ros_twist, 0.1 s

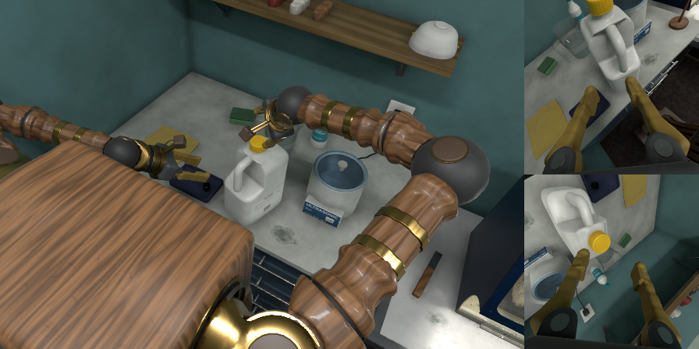R 531 31 348, 41 46 -78, 49 61 62, 68. L 421 156 226, 67 -43 -60, -55 -84 0, 44. Camera -82 -253 938, 60 27 -75, 48 -87 7

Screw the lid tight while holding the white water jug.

finished: true
